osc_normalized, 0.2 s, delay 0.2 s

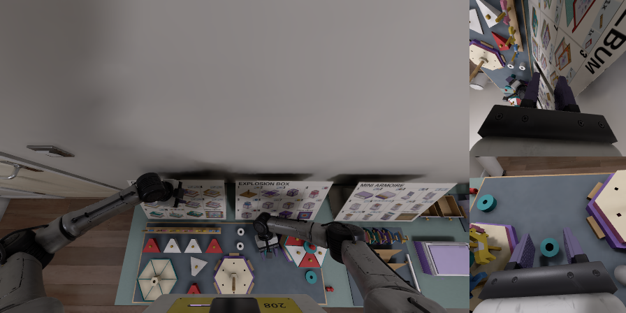R 82 -164 61, -80 -20 -57, -25 97 0, 52. L 319 216 280, -3 -30 -95, 100 -9 0, 28. Base. Head 0 69. Camera 216 0 995, 36 0 -93, 0 -100 0

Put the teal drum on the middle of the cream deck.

[-0.001, 0.001, -0.020, 0.000, 0.000, 0.000, -0.10, 0.000, 0.000, 0.000, 0.000, 0.000, 0.000, 0.40, 0.000, 0.000, 0.000, 0.000, 0.000]
